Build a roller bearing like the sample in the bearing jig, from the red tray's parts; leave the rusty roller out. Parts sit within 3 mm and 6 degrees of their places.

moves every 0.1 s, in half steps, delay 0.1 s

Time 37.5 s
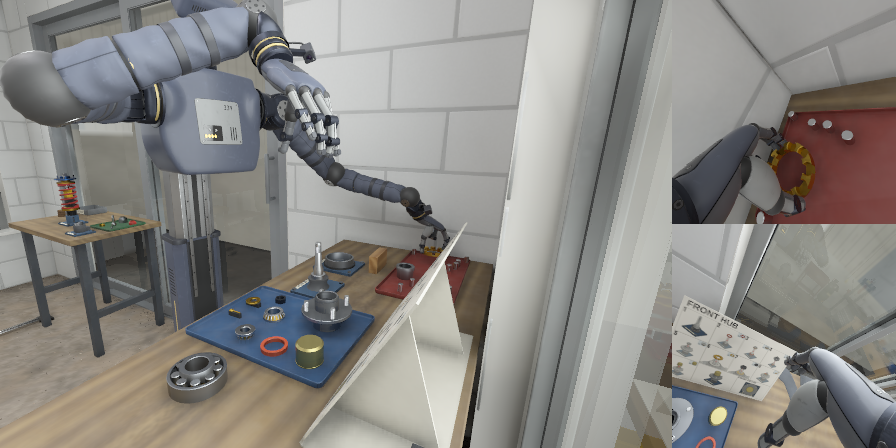C514 R488503385500600500575500433096t515488623i521606624m504606625r487607622l472604602e403485368 L589590537500600500403500475077t515498625i524406626m506406626r490459556l478459551e497527576

L400430481500504502500
L390444477500504502500
L384458477500504502500
L380468477500506502500
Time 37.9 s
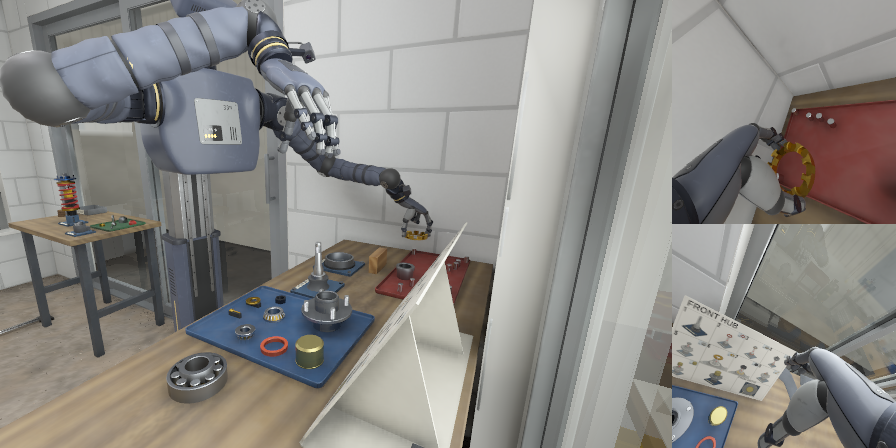C514 R488503385500600500575500433096t515488623i521606624m504606625r487607622l472604602e403485368 L567576532500600500403500477077t515498625i524406626m506406626r490457556l478459551e487522588

L376478477500508502500
L376488475500508500500e442500527
L376498475500508500500e444500521
L376506477500510502500e442504517
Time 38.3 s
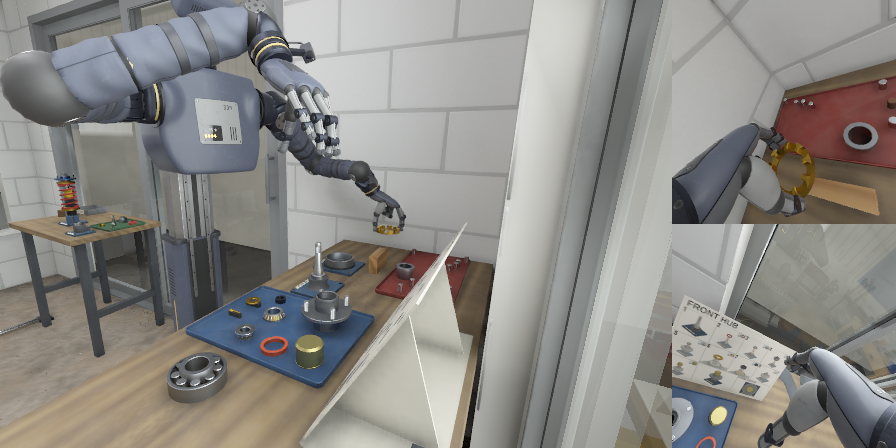C514 R488503385500600500575500433096t515488623i521606624m504606625r487607622l472604602e403485368 L544572528501600500402501482077t515498625i524406626m506406626r490457556l478459551e477522593

L378520477500510502500e440508513
L380534477500512502500e438508509
L398546479500512502500e442510505
L422558485500512502500e450512500
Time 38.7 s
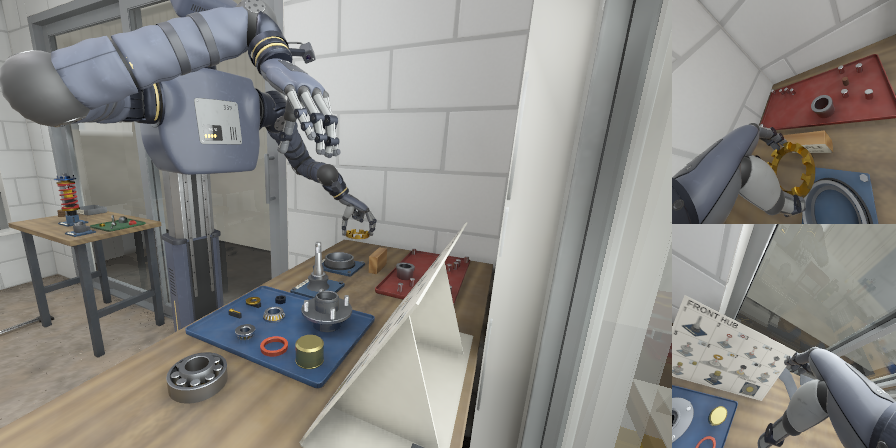C514 R488503385500600500575500433096t515488623i521606624m504606625r487607622l472604602e403485368 L517577523500600500400500490077t515498625i524406626m506406626r490457556l478459551e463523596

L450558490500508500500e464512498
L476546496500504500500
L494528498t499479500
L500510500
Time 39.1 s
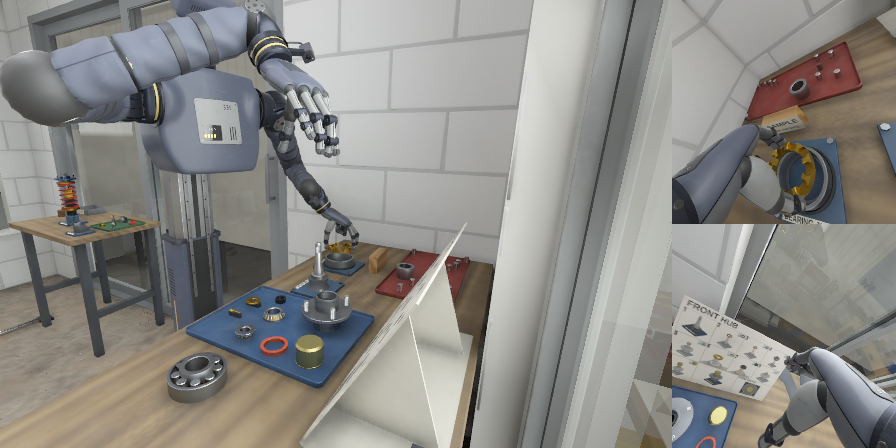C514 R488503385500600500575500433096t515488623i521606624m504606625r487607622l472604602e403485368 L504589520500600501400500496077t515498625i524406626m506406626r490457556l478459551e455526595

L500500500
hold
hold
hold
hold
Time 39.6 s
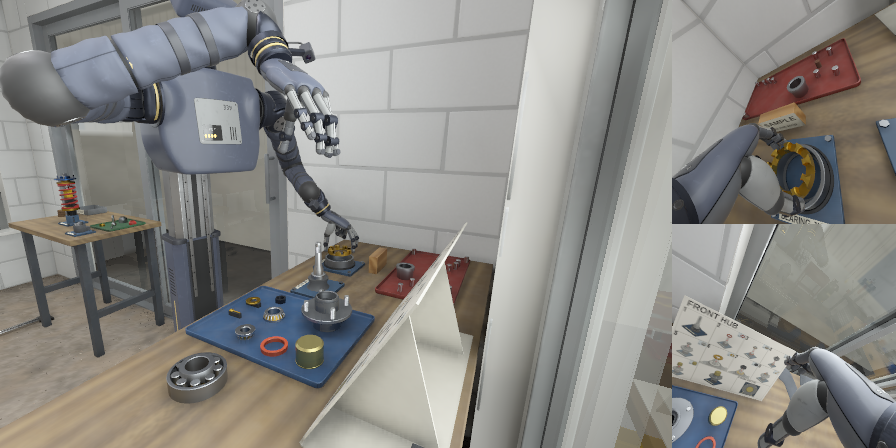C514 R488503385500600500575500433096t515488623i521606624m504606625r487607622l472604602e403485368 L505590520500600500400500496077t514498625i524406626m506406626r490457556l478459551e455526595

hold
L498510500
L498520498
L498520498500498500500t501480500
L500514500
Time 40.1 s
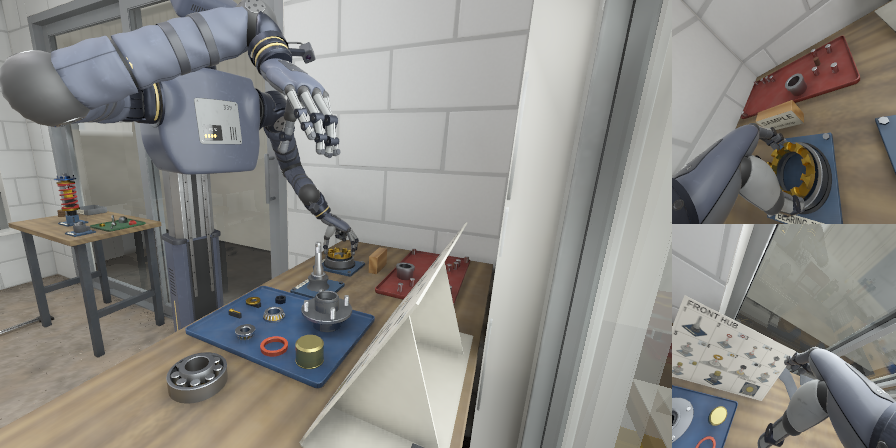C514 R488503385500600500575500433096t515488623i521606624m504606625r487607622l472604602e403485368 L504593520500600501400500496077t514498625i524406626m506406626r490457556l478459551e454527595

hold
hold
hold
L500500500t501490501i500505501m500506500
Lt500499500i500501500m500501500
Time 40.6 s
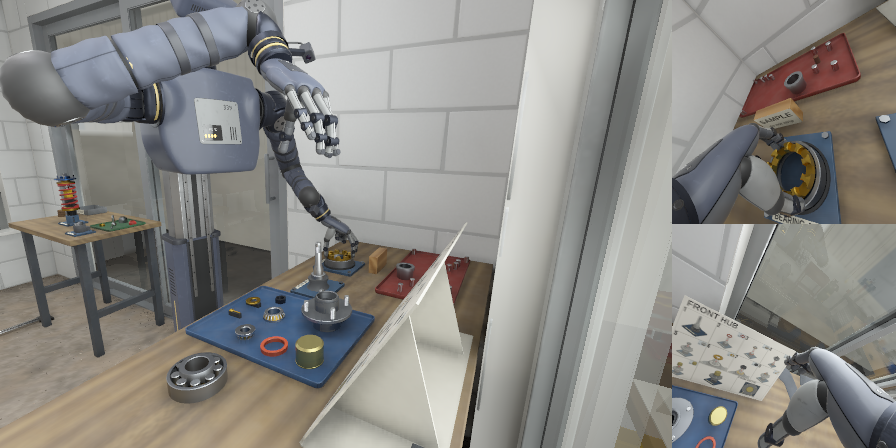C514 R488503385500600500575500433096t515488623i521606624m504606625r487607622l472604602e403485368 L504594520500600500400500496077t514498625i524406626m506406626r490457556l478459551e453528594

Lt500501500i500498500m500498500
Lt500502500i500497500m500497500
Lt500503500i500497500m500496500
Lt500506500i500495500m500495500r500501502l500501501
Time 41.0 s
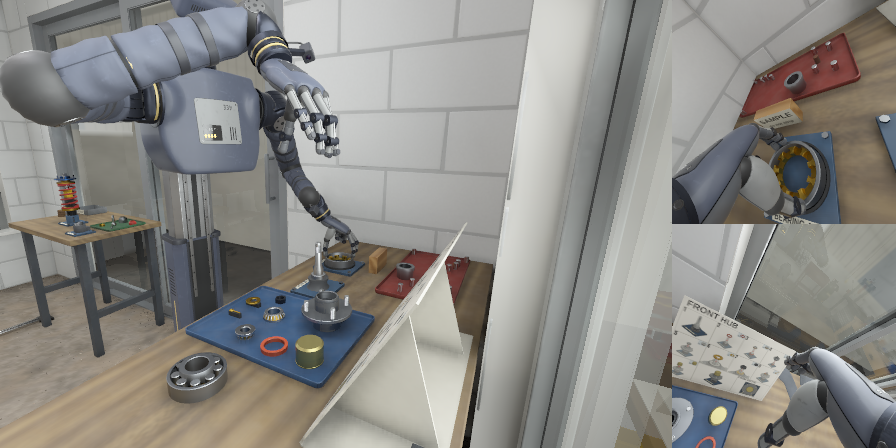C514 R488503385500600500575500433096t515488623i521606624m504606625r487607622l472604602e403485368 L504594520500600500400500496082t514501625i524403626m506404626r490457556l478459551e453528594

Lt500506500r500503503l500502505
L498500500m500497500r500502506l500501504
L498492500t501502500r500501504l500501503
L500478500l501500502
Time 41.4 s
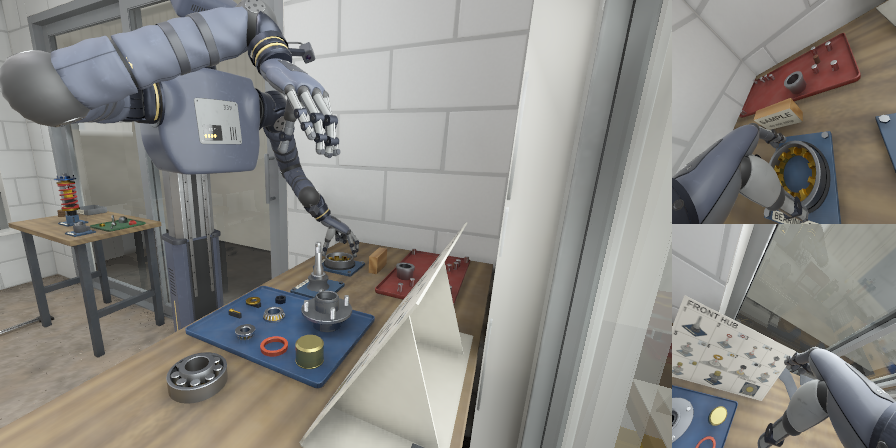C514 R488503385500600500575500433096t515488623i521606624m504606625r487607622l472604602e403485368 L504594520500600500400500496094t514507624i524399626m506399626r490460561l478460555e453528594

L500470500r500500502
L500470500l501500502
L500478500r500500502l500500502
L500490500i500499500r500500502
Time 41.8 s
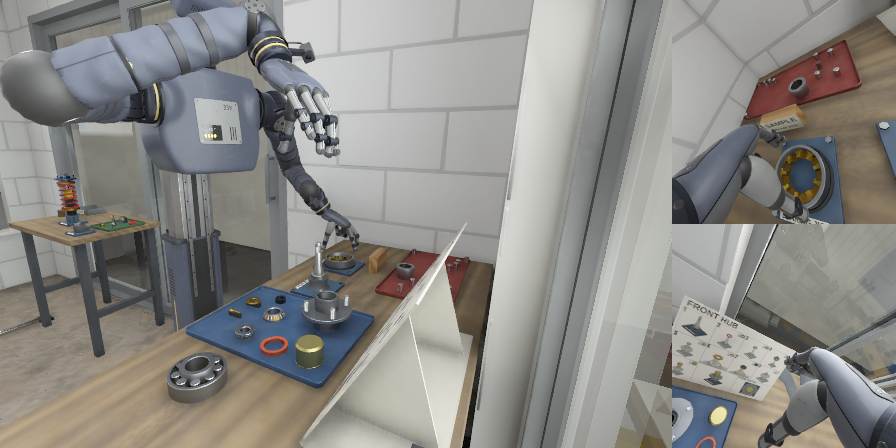C514 R488503385500600500575500433096t515488623i521606624m504606625r487607622l472604602e403485368 L504588520500600500400500496094t515508624i524399626m506398626r490460563l479460557e454527595

Lr500500502l500500502
Lr500500502
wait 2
Li499499499m500501500
Lt500501500i497498499m499517498
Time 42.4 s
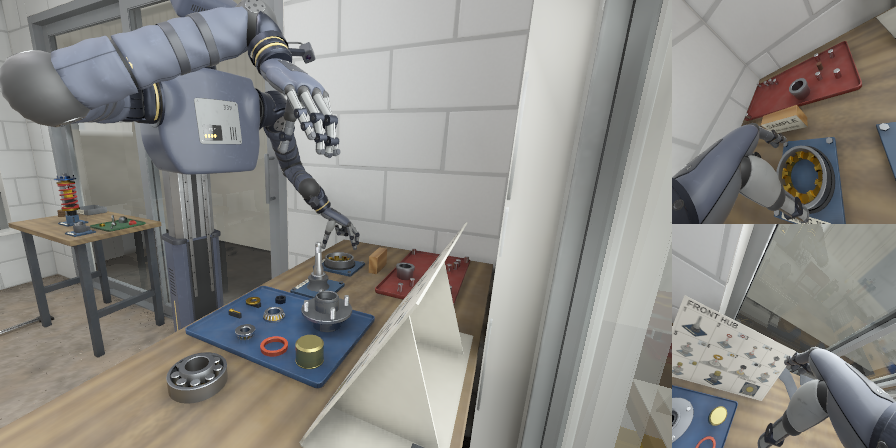C514 R488503385500600500575500433096t515488623i521606624m504606625r487607622l472604602e403485368 L504587520500600500400500496094t515508624i524399626m506398626r490460566l479461559e454527595

Lt500503499i494496498m499543484
Lt500504499i493493498m500553461
Lm501537454
Lm501516467
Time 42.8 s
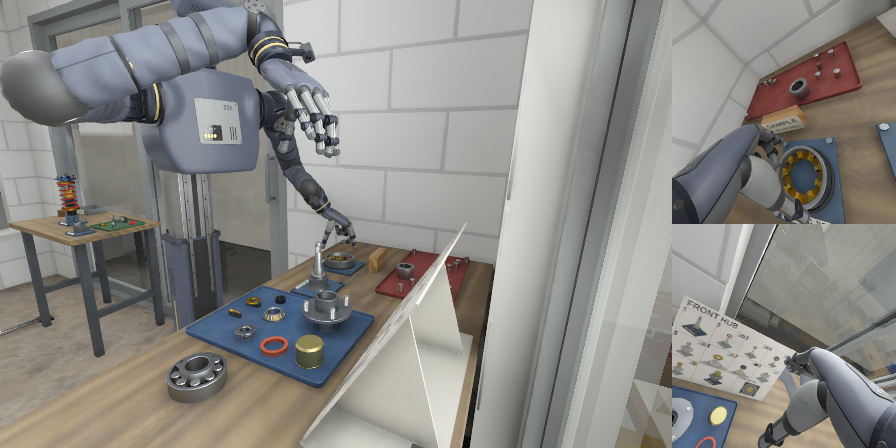C514 R488503385500600500575500433096t515488623i521606624m504606625r487607622l472604602e403485368 L504587520500600500400500496073t515511623i517397625m505449599r490460566l479461559e454527595

hold
Lm500501495
hold
hold
hold
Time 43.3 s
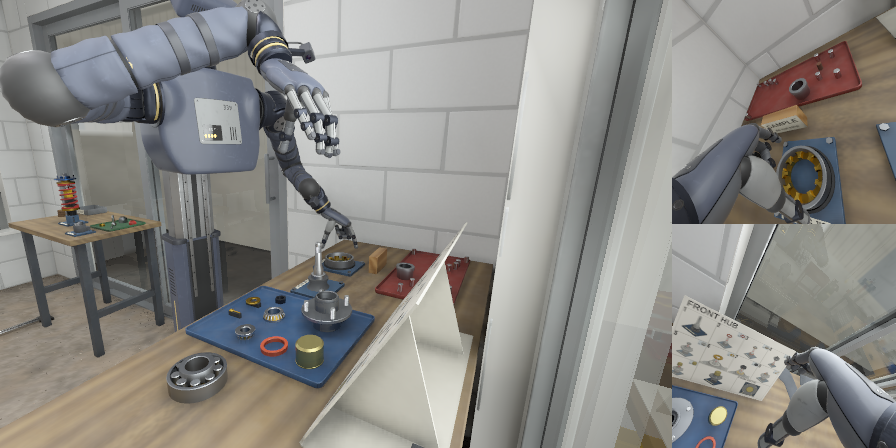C514 R488503385500600500575500433096t515488623i521606624m504606625r487607622l472604602e403485368 L504587520500600500400500496072t515512623i516395624m506457575r490460566l479461559e454527595

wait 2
L500496500i499502501
L502484498500502500500t500492501i499516502e514492506
L508470492500506500500t500489502i499518502
L524458474500518500500t500485501
L540450454500532500500t500488500i500510500
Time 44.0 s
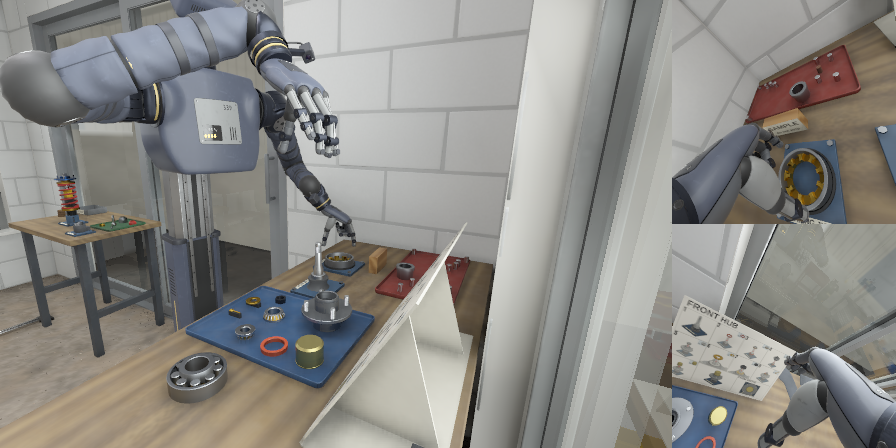C514 R488503385500600500575500433096t515488623i521606624m504606625r487607622l472604602e403485368 L505584519500600500400500498058t515505624i515408626m506457575r490460566l479461559e457525596

L559458435500542500500t500490500i500510500e602486487
L573470421500550500500t500489500i500510500e614484473
L581484413500552500500t500489500i500511500e608490461
L583496411498548502500t500490500i500512500
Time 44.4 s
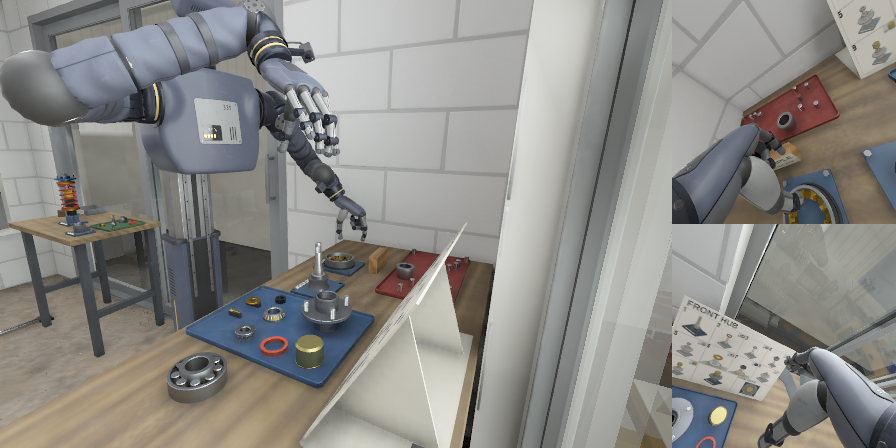C514 R488503385500600500575500433096t515488623i521606624m504606625r487607622l472604602e403485368 L519575503500600501406500533035t515489625i515422626m506457574r490460566l479461559e483523590

L581508411498546502500t500491500i500507500
L579520413498544500500t500491500i500505500
L577534415498540498500t500498499i500507498
L571546421498536500500t501486497i502518495m500500498r500500498l500500499
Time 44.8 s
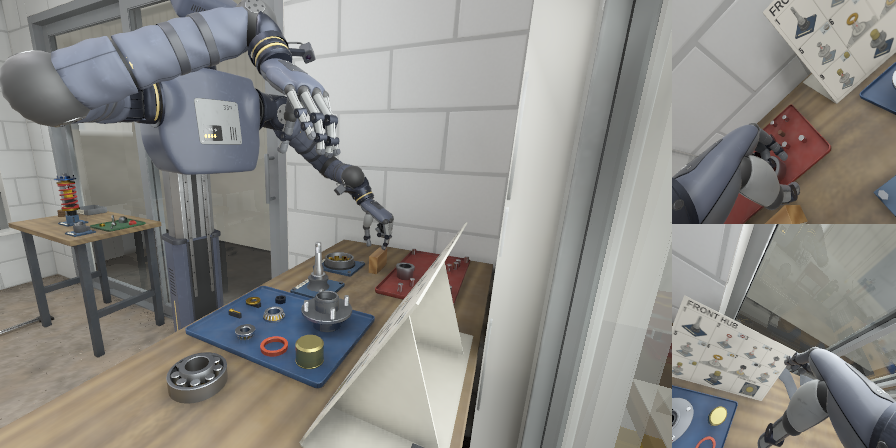C514 R488503385500600500575500433096t515488623i521606624m504606625r487607622l472604602e403485368 L535577486500600501420499560021t515479625i515430626m506457574r490460566l479461559e495525579

L557556437498528500500t500498500i500502500m500499500r500500501l500500501
L540562454498518500500t501489498i501507498m500500499r500500499l500500499
L518554474498510500500t500502501i499491502m500500501r500500501l501500501
L504540490
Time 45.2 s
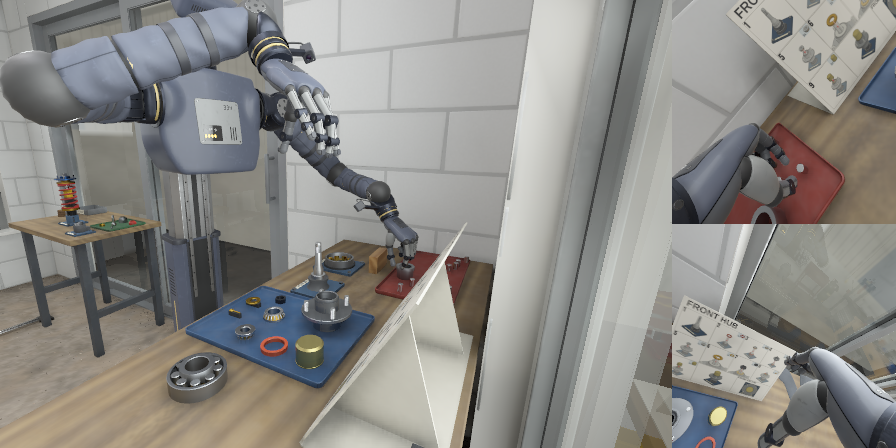C514 R488503385500600500575500433096t515488623i521606624m504606625r487607622l472604602e403485368 L548588472499600501434499575009t515472624i516439624m506456574r490460565l478461559e502531565

L500522498498502498500i499492502
hold
L500502500500500500500
hold
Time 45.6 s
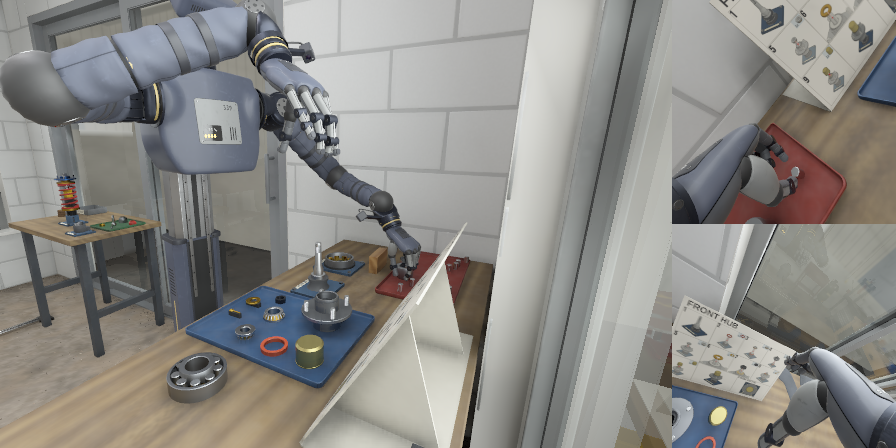C514 R488503385500600500575500433096t515488623i521606624m504606625r487607622l472604602e403485368 L549593471500600500436500577013t515473624i515433625m506456574r490460566l479461560e501533562

hold
hold
hold
L498514500
L498528500
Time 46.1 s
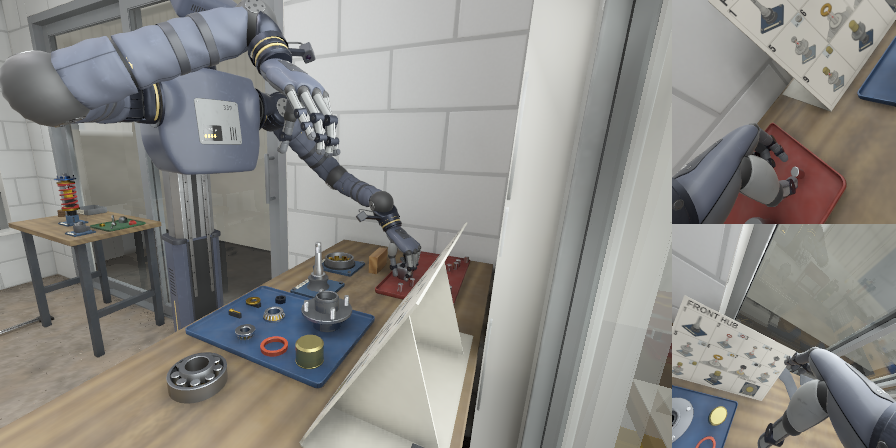C514 R488503385500600500575500433096t515488623i521606624m504606625r487607622l472604602e403485368 L549593471500600500436500577014t515473624i515433625m506456574r490460566l479461560e501533562

L498530500
L500524500
L500514500
hold
